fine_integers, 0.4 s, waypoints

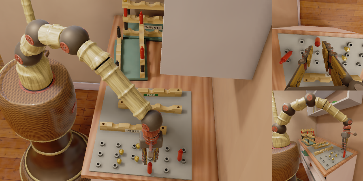R 673 -311 139, 0 0 -100, -98 -21 0, 28. Base. Camera 780 -1079 1484, -14 64 -76, 98 21 -1
67322,-31069,13919,-24469,19695,-63,2849,0,0,0

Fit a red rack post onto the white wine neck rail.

67481,-31418,11097,-24463,19696,-52,2847,5,3,1
